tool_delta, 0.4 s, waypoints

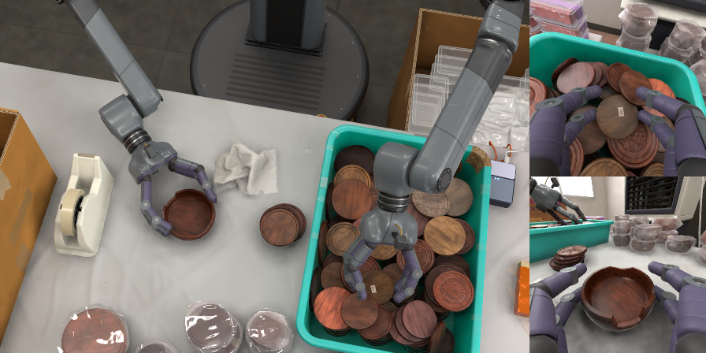R -150 1511 616, 59 21 -78, -80 1 -61, 98, tips 22 -59 176, 22 59 176, -22 64 176, -22 -64 176. L 251 1453 424, -9 68 -73, -99 -10 2, 54, tips 22 38 175, 22 -35 175, -22 -44 176, -22 45 176. Camera 1550, 1 91 42, 100 -1 0

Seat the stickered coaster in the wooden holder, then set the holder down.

R501500500500500500461t500517499i500473498m500472499r500528499 L498496494500500500499t500500500i500500500m500509499r500490498
